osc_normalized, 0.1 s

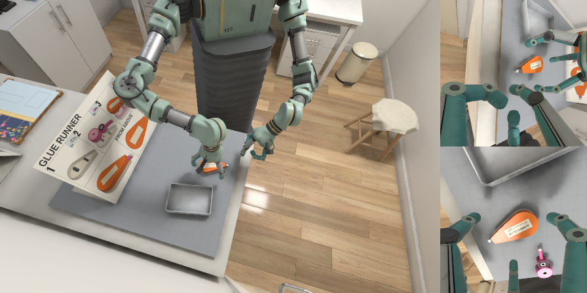R 514 -226 64, 0 0 -100, -95 -30 0, 123, tips 0 -70 147, 60 35 147, -60 35 147. L 520 -91 89, 10 -66 -74, 11 -74 67, 9, tips 0 0 147, 16 -9 108, -16 -9 108. Base. Camera 864 -320 859, -46 16 -87, 29 96 3

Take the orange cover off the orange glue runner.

[-0.005, 0.002, -0.023, 0.000, 0.000, 0.000, -0.72, 0.000, 0.018, 0.000, -0.014, -0.006, 0.001, 0.013, -0.006, 0.002, 0.000, 0.000, 0.000, 0.000, 0.000, 0.000, 0.88, 0.000, 0.000, 0.000, 0.000, 0.000, 0.000, 0.000, 0.000, 0.000, 0.000, 0.000, 0.000]
